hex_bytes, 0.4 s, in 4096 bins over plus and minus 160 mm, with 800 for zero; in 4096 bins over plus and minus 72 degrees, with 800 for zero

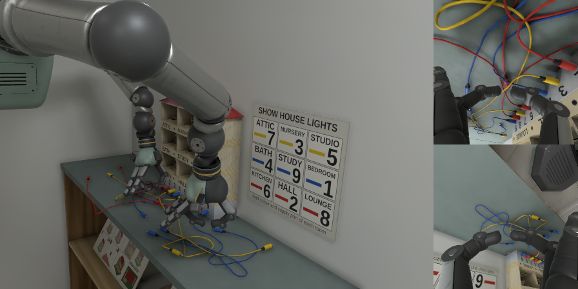R -4 411 833, 4 97 25, -98 0 18, 12, tips 0 -16 129, 23 100 132, 0 14 131, -23 103 129. L -199 495 1267, 17 96 -21, 67 4 74, 12, tips 0 16 129, 23 -97 134, 0 -14 131, -23 -102 130. Base. Camera 542, 1 25 97, 100 -4 0

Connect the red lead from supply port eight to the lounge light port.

8047FC801800800800E6380080080080080080080080080080080080078981B82D821809867E808008008008007DA7E4800800800800800800800800800
